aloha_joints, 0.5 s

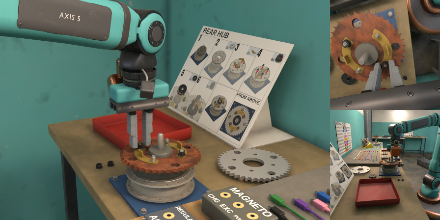R joints -25 -10 114 0 77 -64, 500 203 107, 0 0 -100, -100 2 0, 18. Base. Camera 180 -513 438, 44 84 -32, 89 -46 0
[-0.434, -0.180, 1.982, 0.000, 1.339, -1.116, 0.17, 0.000, 0.000, 0.000]

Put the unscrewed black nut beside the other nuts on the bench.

[-0.436, -0.181, 1.983, -0.006, 1.339, 0.057, 0.17, 0.000, 0.000, 0.000]
